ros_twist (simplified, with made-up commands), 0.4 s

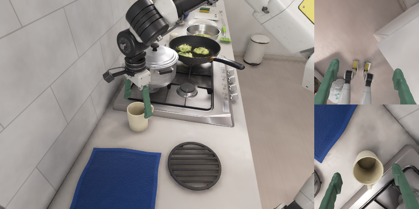R 566 -658 980, 1 -4 -100, 13 -99 4, 116. L 512 -17 1036, 0 0 -100, 0 -100 0, 124. Camera 791 -181 1456, -40 -62 -67, -84 55 0

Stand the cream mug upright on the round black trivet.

right_twist: {linear: {x: 0.001, y: 0.000, z: -0.013}, angular: {x: 0.02, y: 0.01, z: 0.00}}
right_gripper: {position: 0.112}
left_twist: {linear: {x: 0.000, y: 0.000, z: 0.000}, angular: {x: 0.00, y: 0.00, z: 0.00}}
left_gripper: {position: 0.124}
